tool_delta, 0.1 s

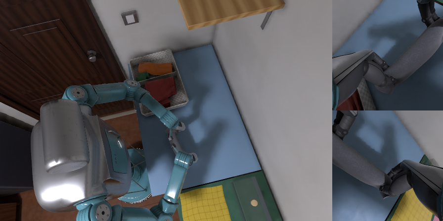R 20 1146 147, -39 91 -13, 86 42 29, 11, tips 17 31 124, 20 57 125, 4 57 124. L -39 1147 314, -41 90 -13, -86 -43 -29, 11, tips 16 -24 126, 21 -49 125, 2 -49 126. Base. Camera 2044, -7 93 37, 100 7 0

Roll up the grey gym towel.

R499505507502500500489t501526490i500483493m501492496 L499495507498500500489t503463488i498519491m503511494 B500500500
